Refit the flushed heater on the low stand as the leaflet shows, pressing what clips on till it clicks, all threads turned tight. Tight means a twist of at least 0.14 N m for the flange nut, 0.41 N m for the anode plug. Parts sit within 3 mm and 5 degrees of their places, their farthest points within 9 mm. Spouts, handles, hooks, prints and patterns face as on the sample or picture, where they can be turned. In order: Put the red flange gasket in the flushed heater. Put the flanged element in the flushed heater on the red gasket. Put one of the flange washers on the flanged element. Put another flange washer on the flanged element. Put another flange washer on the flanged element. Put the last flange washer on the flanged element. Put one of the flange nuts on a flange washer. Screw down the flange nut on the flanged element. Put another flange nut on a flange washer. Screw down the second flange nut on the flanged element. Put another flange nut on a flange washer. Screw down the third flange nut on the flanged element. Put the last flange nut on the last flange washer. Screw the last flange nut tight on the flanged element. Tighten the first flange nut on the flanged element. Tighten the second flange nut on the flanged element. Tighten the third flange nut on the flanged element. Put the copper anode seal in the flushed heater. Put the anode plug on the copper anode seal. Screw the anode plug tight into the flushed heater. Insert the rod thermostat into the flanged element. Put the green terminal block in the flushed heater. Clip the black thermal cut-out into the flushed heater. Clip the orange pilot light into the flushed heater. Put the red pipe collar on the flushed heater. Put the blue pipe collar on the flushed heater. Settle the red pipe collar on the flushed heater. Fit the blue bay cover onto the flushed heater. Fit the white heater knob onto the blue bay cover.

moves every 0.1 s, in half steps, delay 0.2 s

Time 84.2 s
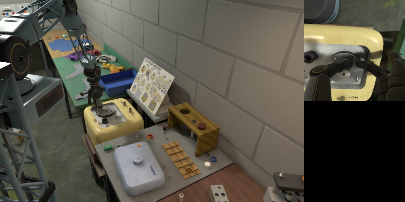C532 R410712575500600500452500588007t500483658i530600673m500514660r470600673e382539535

Rt500498500m500501500
Rt500498500i500510494m500503500r500510494
Ri500517490r500514492
Ri500519488r500520488
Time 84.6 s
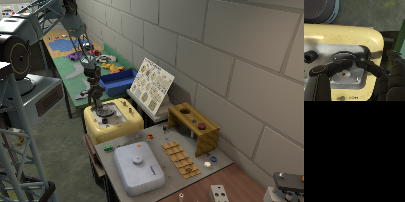C532 R410712575500600500452500588009t500482658i530600673m500514660r470600673e382539535

Ri500515490r500515490
Ri500509493r500510492
Ri500505496r500504496
Ri500502498r500503497
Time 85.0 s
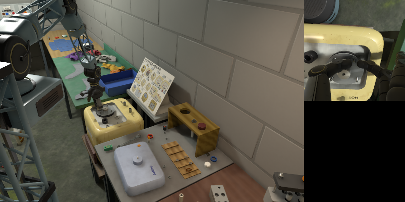C532 R410712575500600500452500588012t500481658i530621660m500517660r470621661e382539535

Rr500503497
Ri500502498
Ri500503497r500506494
R499504503
R499490503
R502474499
R524466478
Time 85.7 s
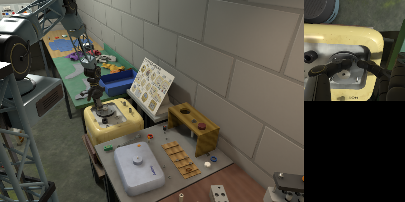C532 R410712575500600500452500588013t500481658i530622659m500517660r470618663e382539535

R550466454
R579476432
R593488419498498501500
R599498411498496501500r500503497
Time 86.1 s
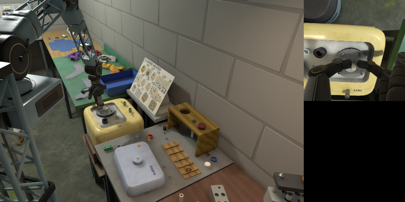C532 R415705569500600500452500588013t500481658i530622659m500517660r470619662e387530533

R599502411
R600502413497498499500r500506495
R596502413497498499500
R595502411
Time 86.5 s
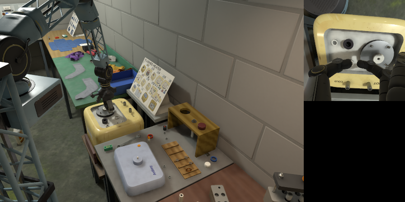C532 R435702551500600501450499586013t500481658i530622659m500517660r470618663e408523527

R592502410500498500500
R591500409
R590500411497496499500
R594502414
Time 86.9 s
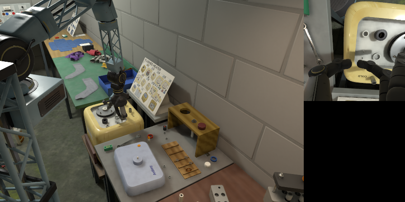C532 R457702532500600501449500586013t500481658i530622659m500517660r470624658e429519517

R596504413498498501500
R595502411500498500500
R595502411
R593502412499498498500e641530358
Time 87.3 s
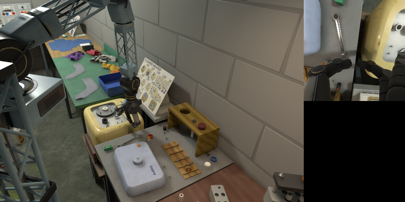C532 R478701513500600500447500585013t500481658i530622659m500517660r470624657e450517503

R594502414498498501500e632534354
R596502413498496501500
R596504413
R594504414499498498500
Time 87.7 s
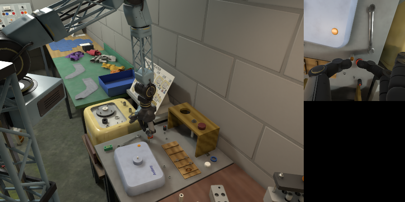C532 R499701494500600500445500584013t500481658i530622659m500517660r470625657e467516485

R592506415500498500500
R593512417500498500500
R588518420
R572530435
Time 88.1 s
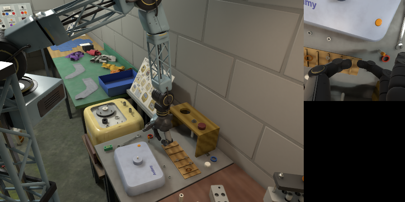C532 R519701475500600500444500583013t500481658i530622659m500517660r470625657e480517465

R550538454
R527542478
R511538494
R498524505
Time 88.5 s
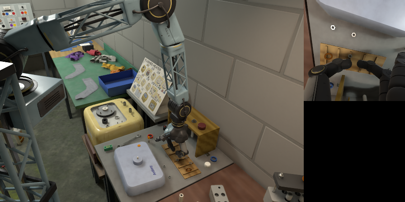C532 R536706460500600500443500582013t500481658i530622659m500517660r470625657e489523449

R494510506499498498500
R495504507
hold
hold
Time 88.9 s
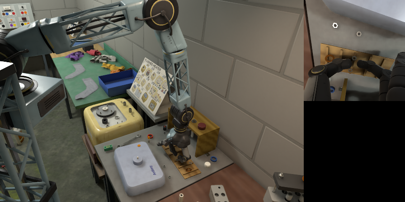C532 R537710458500600500443500582013t500481658i530622659m500517660r470625657e491527447

R497504506
hold
hold
R496512505
R494522506
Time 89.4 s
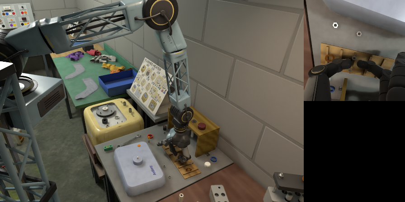C532 R538710458500600500443500582013t500481658i530622659m500517660r470625657e491527448

R494528506
R497526506
R496522505
R494516506
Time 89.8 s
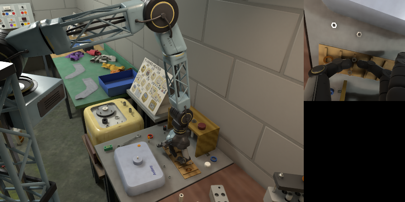C532 R537713458500600500443500582013t500481658i530622659m500517660r470625657e491530448

R496510505
hold
Rt500502500i500503498m500498500
Rt500505500m500495500
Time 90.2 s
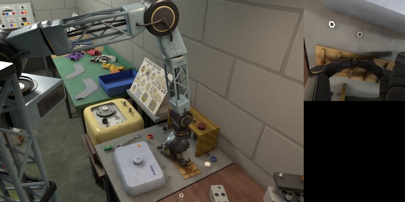C532 R537716458500600500443500582013t500481658i530622659m500517660r470625657e492532448

R495504507m500495500
Rt500504500m500495500
Rt500499500m500499499
Rt500501499i500497503m500497498r500498502
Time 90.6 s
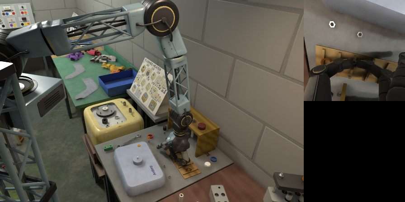C532 R537716458500600500443500582006t500484658i530624657m500514660r470625657e492532448

Rt500501498i500493506m500496497r500494505
Rt500503498i500493506m500495498r500491508
Ri500492506m500496498r500491507
Ri500492506r500492506
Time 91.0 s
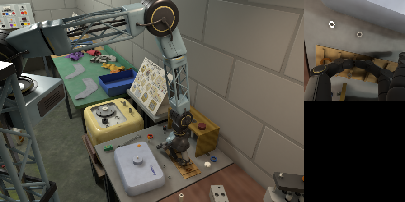C532 R537716458500600500443500582005t500484658i530622659m500512660r470623659e492532448

Ri500492506r500493505
Ri500492505r500493505
Ri500492505r500494504
hold
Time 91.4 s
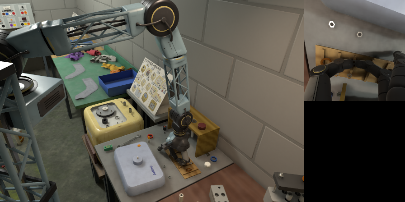C532 R537716458500600500443500582005t500484658i530613667m500512660r470613667e492532448

Ri500493504
hold
hold
R496504505
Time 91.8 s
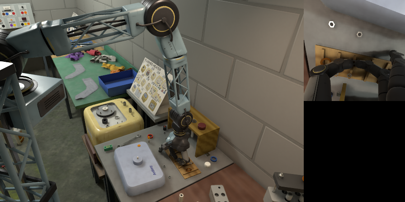C532 R537716458500600500443500582005t500484658i530605672m500512660r470612668e492532448

hold
hold
R496504505
R496494505
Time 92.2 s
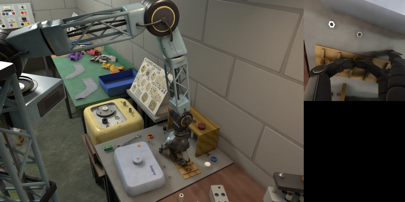C532 R537716458500600500443500582005t500484658i530602673m500512660r470611668e492532448

R494480506
R488458511500502500500i500499500r500496502
R478436521
R458428539500504500500r500497502
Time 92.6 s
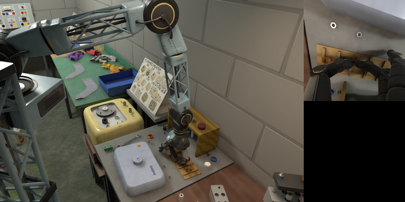C532 R537712458500600500443500582005t500484658i530601673m500512660r470608670e492530448

R432438563501504502500r500496502
R412458580501506502500
R404478587501506502500
R399494590499506503500m500497499r500498501
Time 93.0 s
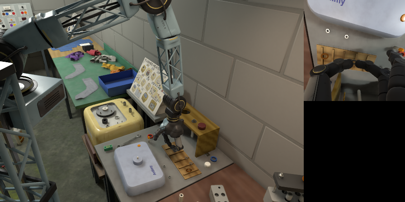C532 R527698467500600502446498584005t500484658i530600673m500512660r470603672e486516452

R397504591501504502500
R397506591502504504500
R396508589502506504500
R396508589502506504500
